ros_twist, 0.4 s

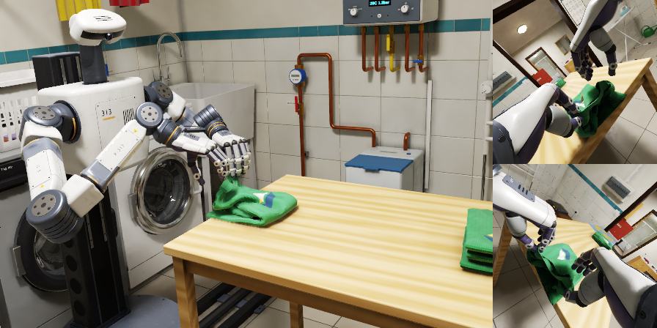R 509 -48 904, 20 12 -97, 84 49 23, 44, tips 15 17 125, 21 76 126, 4 76 125, -13 77 122, -27 79 109. L 498 63 881, 41 -22 -89, -79 41 -47, 0, tips 16 -35 123, 21 -47 125, 6 -47 126, -13 -47 121, -27 -49 109. Base. Camera 1324 -1048 1314, -55 78 -28, 83 56 -7

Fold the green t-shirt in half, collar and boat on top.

right_twist: {linear: {x: 0.025, y: 0.008, z: 0.009}, angular: {x: -0.05, y: 0.09, z: 0.00}}
right_gripper: {position: 0.044}
right_thumb: {thumb_x: 0.000, thumb_y: 0.000, thumb_z: 0.000}
right_index: {index_x: 0.000, index_y: 0.000, index_z: 0.000}
right_middle: {middle_x: 0.000, middle_y: 0.000, middle_z: 0.000}
right_ring: {ring_x: 0.000, ring_y: 0.000, ring_z: 0.000}
right_little: {little_x: 0.000, little_y: 0.000, little_z: 0.000}
left_twist: {linear: {x: 0.000, y: 0.000, z: 0.000}, angular: {x: 0.00, y: 0.00, z: 0.00}}
left_gripper: {position: 0.000}
left_thumb: {thumb_x: 0.000, thumb_y: 0.000, thumb_z: 0.000}
left_index: {index_x: 0.000, index_y: 0.000, index_z: 0.000}
left_middle: {middle_x: 0.000, middle_y: 0.000, middle_z: 0.000}
left_ring: {ring_x: 0.000, ring_y: 0.000, ring_z: 0.000}
left_little: {little_x: 0.000, little_y: 0.000, little_z: 0.000}
cmd_vel: {linear: {x: 0.000, y: 0.000}, angular: {z: 0.000}}
